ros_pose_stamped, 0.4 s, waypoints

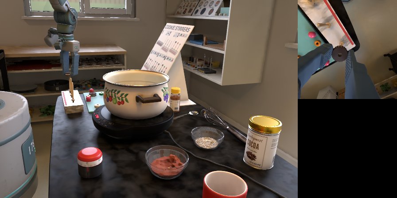R 277 500 132, -6 7 -100, -70 71 9, 34. Base. Camera 284 -710 397, 29 90 -32, 95 -30 2
pose: {position: {x: 0.2769, y: 0.5000, z: 0.1319}, orientation: {x: 0.378, y: -0.925, z: -0.043, w: 0.016}}
gripper: {position: 0.0343}
base: {forward: 0.0000, left: 0.0000, turn_left: 0.000}

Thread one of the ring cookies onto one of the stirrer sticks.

pose: {position: {x: 0.2767, y: 0.5006, z: 0.0888}, orientation: {x: 0.374, y: -0.926, z: -0.041, w: 0.014}}
gripper: {position: 0.0302}
base: {forward: 0.0000, left: 0.0001, turn_left: 0.000}
